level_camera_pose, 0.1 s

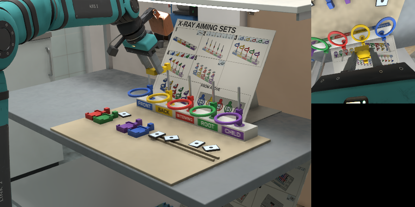R -21 378 1523, 37 87 33, -66 0 75, 38. Camera 545, -1 31 95, 100 4 0
R495594631537587533434500575038

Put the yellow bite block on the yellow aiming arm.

R495596631537587533434500575029
